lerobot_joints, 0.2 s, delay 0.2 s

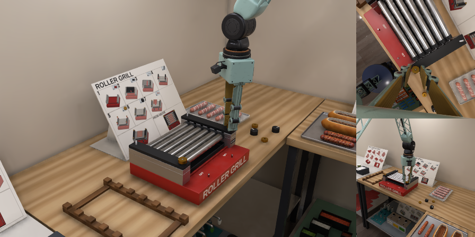R joints 0 37 114 0 28 -50, 725 5 145, 0 0 -100, 76 -64 0, 34. Torso joints 178. Base. Camera 195 1043 688, 54 -73 -42, -80 -60 1
{"j1.pos": -0.4, "j2.pos": 37.5, "j3.pos": 114.0, "j4.pos": 0.0, "j5.pos": 28.4, "j6.pos": -49.5, "grip.pos": 19, "t1.pos": 178.4, "forward.pos": 0.0, "left.pos": 0.0, "turn_left.pos": 0.0}

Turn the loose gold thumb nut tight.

{"j1.pos": -0.4, "j2.pos": 37.5, "j3.pos": 114.0, "j4.pos": 0.0, "j5.pos": 28.4, "j6.pos": -88.6, "grip.pos": 19, "t1.pos": 178.4, "forward.pos": 0.0, "left.pos": 0.0, "turn_left.pos": 0.0}
